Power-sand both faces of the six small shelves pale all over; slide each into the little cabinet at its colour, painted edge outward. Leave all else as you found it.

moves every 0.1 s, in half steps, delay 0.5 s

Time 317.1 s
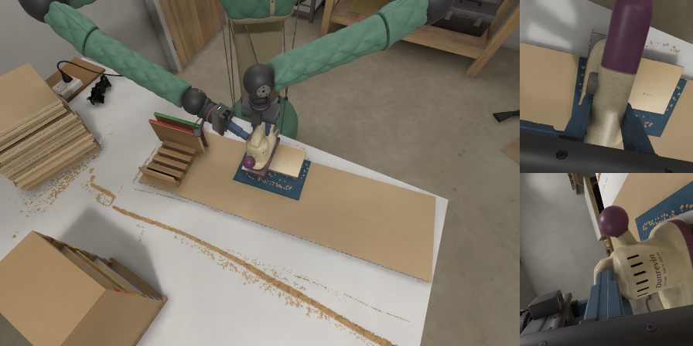C560 R492671385581522446482598513000e347595459 L502677395500600499594499465034e616595444

R511496511
R493496516
R474498521
R474498517e480514519
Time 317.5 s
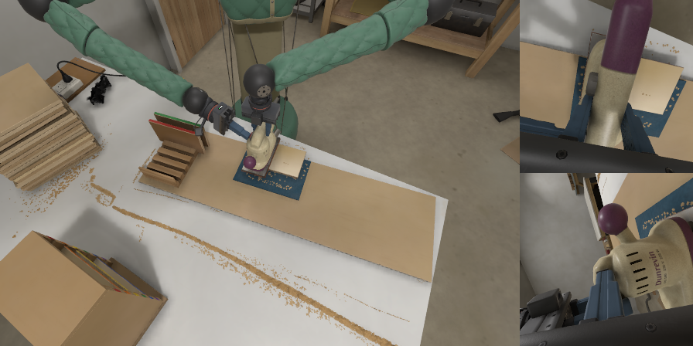C560 R493671387581522446482598513000e348594458 L503676395501600499594499466035e617595444

Re494508502
hold
R503498501
hold
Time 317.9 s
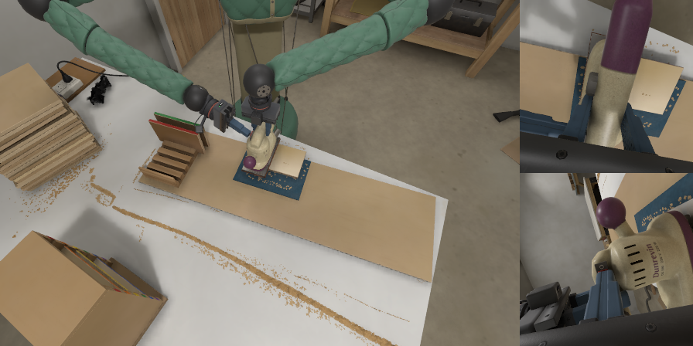C560 R490671390581522446482598513000e345595461 L503676395501600499594499466034e616595444

hold
R503496512500506500510 L500502506
R504496520501514502500 L500494506
R505496535503526503500e523478478 L500480506
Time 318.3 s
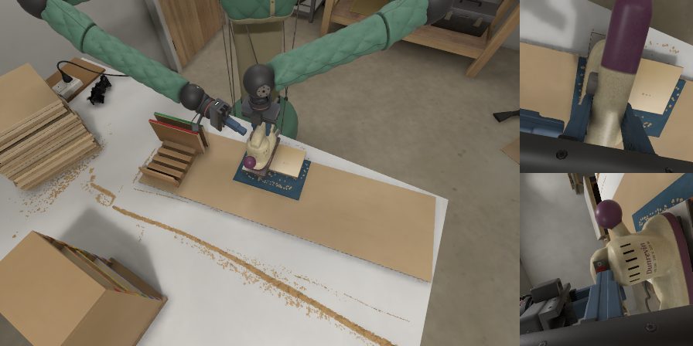C560 R489671390581522446482598512000e344594462 L503676395501600499594499466034e616595444

R506496547506538504509e523498478 L502464506
R504498557507546506500e523524478 L514450498
R501500560507548506509e526546474 L532450489
R504502559507546506500e540548465 L560466473
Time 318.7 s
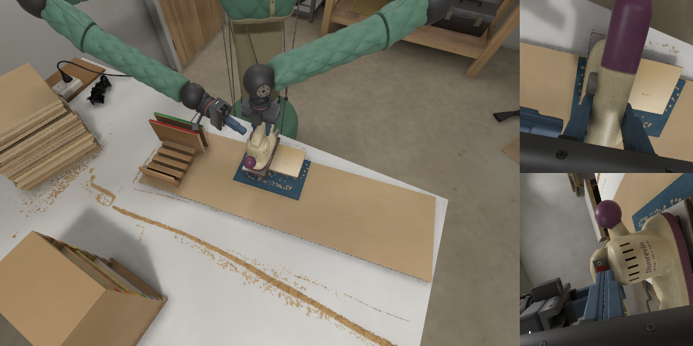C560 R489671392579522442482597514010e345592461 L503676395501600499594499466034e616595444

R511506558507546506512e563538447 L586478461
R519508553506546504500e584542436 L605484449
R530510546505546502512e597550431 L610488447
R539514543507544501500e610560432 L611490449
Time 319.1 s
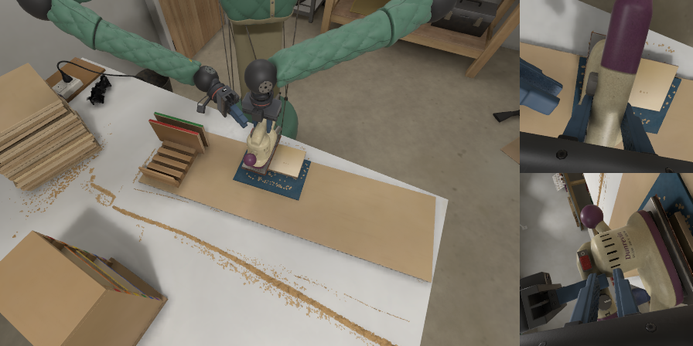C560 R489671402557528423485596523028e349594457 L505670394500600500594500465034e619592445

R546512540506542500513e621564436 L609486449
R550516542506542500500e626572443 L609486449
R546514540504540500512e618572456 L600486455
R534510530504530500500 L575486467
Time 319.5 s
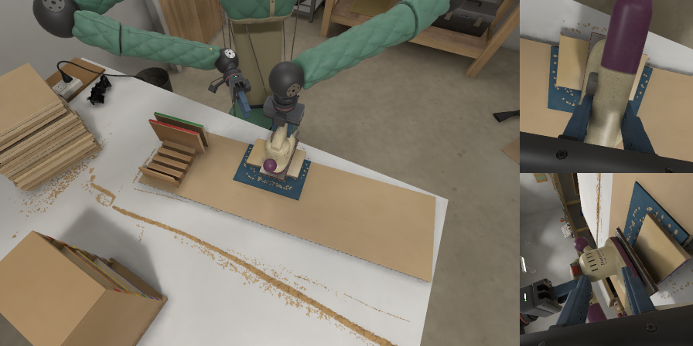C560 R492673413528534410491594533052e364603445 L526669384500600500594500465034e631591451

R520504518502518499500 L539488484
R509502511500512500500 L518488491
R506502510500510500500 L516486491
R509502511502508499500 L520486490
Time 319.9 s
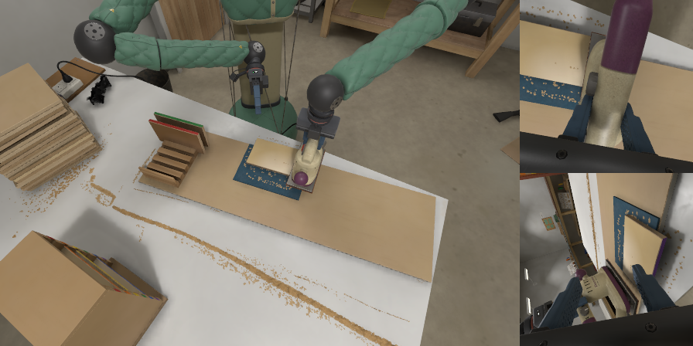C560 R502677421500539408501592539077e389617433 L549669372500600500594500465034e641592458

R516502513502508499500e538494487 L522488491
R522504517504508498500e575428466 L522488491500498500500
R517502515502508499500e602364454 L524488490
R507502512501514502510e617354463 L532486487
